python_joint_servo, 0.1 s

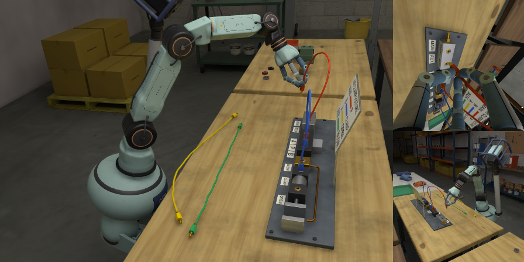R joints -37 12 72 -38 67 63, 567 232 183, 55 -17 -82, 78 -27 57, 9, tips 0 -15 147, 11 4 146, -10 4 146. Torso joints 59. Base. Camera 639 -1170 706, -30 84 -46, 95 30 -8
arm.servo_j([-0.650, 0.205, 1.250, -0.669, 1.164, 1.104])
arm.gripper.move(0.009)
arm.move_thumb(0.000, -0.015, 0.147)
arm.move_index(0.011, 0.004, 0.146)
arm.move_middle(-0.010, 0.004, 0.146)
torso.move(0.059)
base.move(0.000, 0.000, 0.000)

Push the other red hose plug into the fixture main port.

arm.servo_j([-0.643, 0.190, 1.476, -0.917, 0.940, 1.307])
arm.gripper.move(0.000)
arm.move_thumb(0.000, -0.016, 0.147)
arm.move_index(0.002, 0.003, 0.142)
arm.move_middle(-0.001, 0.003, 0.142)
